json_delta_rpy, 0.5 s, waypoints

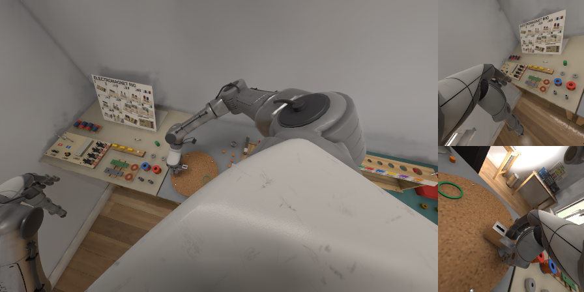R 500 -97 38, 11 8 -99, -55 83 1, 43, tips 14 21 134, 26 80 135, 7 81 135, -11 43 69. L 498 235 392, 0 0 -100, -100 0 0, 104, tips 9 10 133, 25 -112 135, 6 -113 135, -11 -113 131. Base. Head -44 60. Camera 104 -46 840, 36 -35 -87, -69 -72 0

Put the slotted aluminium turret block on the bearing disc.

{"right": {"position": {"x": -0.2, "y": 0.7, "z": 26.5}, "grip": 0.42, "thumb": {"thumb_x": -0.4, "thumb_y": -0.5, "thumb_z": 0.6}, "index": {"index_x": 0.0, "index_y": 0.3, "index_z": 0.0}, "middle": {"middle_x": 0.0, "middle_y": 0.8, "middle_z": 0.0}, "ring": {"ring_x": 0.0, "ring_y": 0.3, "ring_z": 2.2}}, "left": {"position": {"x": 0.3, "y": 0.3, "z": -0.2}}, "head": {"pan": 0.1, "tilt": 0.0}}
